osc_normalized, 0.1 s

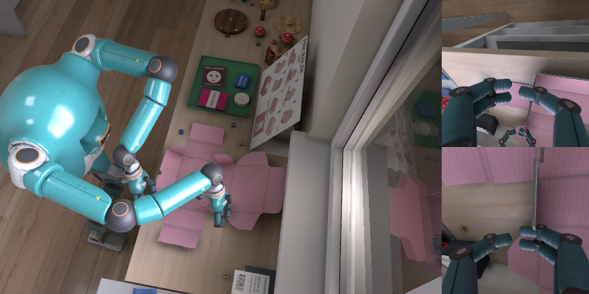R 653 -144 875, 26 -22 -94, 2 98 -22, 10, tips 0 -14 129, 12 14 131, -12 13 131. L 388 -153 879, 36 -23 -91, 4 97 -23, 10, tips 0 13 129, 12 -13 131, -12 -13 131. Base. Camera 725 -656 2234, -10 50 -86, 97 24 3

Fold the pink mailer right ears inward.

[-0.052, -0.005, 0.033, 0.000, 0.000, 0.000, 0.85, 0.000, 0.000, 0.000, 0.000, 0.000, 0.000, 0.000, 0.000, 0.000, 0.058, 0.002, 0.024, 0.007, -0.087, 0.001, 0.84, 0.000, 0.000, 0.000, 0.000, 0.000, 0.000, 0.000, 0.000, 0.000, 0.000, 0.000, 0.000]
